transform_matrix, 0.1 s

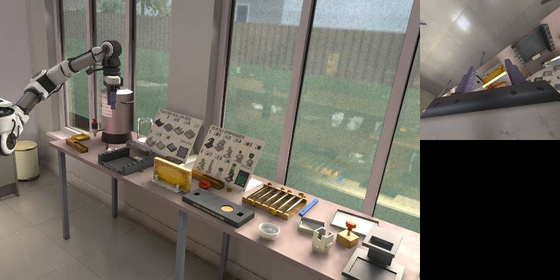R 662 26 399, 0 0 -100, 11 99 0, 64. Base. Camera 245 -1361 733, 53 79 -31, 84 -53 8
matrix: -0.994 0.105 0.001 0.662 0.105 0.994 -0.001 0.026 -0.001 -0.001 -1.000 0.399; gripper: 0.064
base: 0.000 0.000 0.000

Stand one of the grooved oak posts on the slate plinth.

matrix: -0.966 0.260 0.001 0.656 0.260 0.966 -0.001 0.082 -0.001 -0.001 -1.000 0.372; gripper: 0.063
